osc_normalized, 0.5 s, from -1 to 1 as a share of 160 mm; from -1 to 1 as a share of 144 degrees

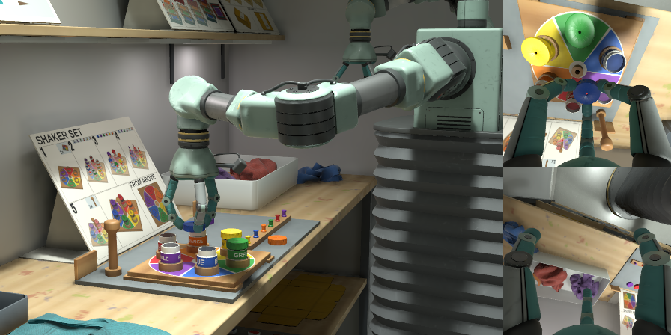R 408 -324 306, 0 0 -100, 0 100 0, 142, tips 0 -82 147, 71 41 147, -71 41 147. L 419 487 107, 0 0 -100, -75 66 0, 36, tips 0 26 146, 23 -13 146, -23 -13 146. Base. Camera -368 1642 447, 49 -86 -16, -87 -50 0

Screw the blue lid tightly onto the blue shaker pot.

[-0.001, 0.003, 0.001, 0.000, 0.000, 0.000, -1.00, 0.000, 0.000, 0.000, 0.000, 0.000, 0.000, 0.000, 0.000, 0.000, -0.214, 0.148, -0.071, 0.001, -0.001, 0.158, 0.71, 0.000, 0.000, 0.000, 0.000, 0.000, 0.000, 0.000, 0.000, 0.000, 0.000, 0.000, 0.000]
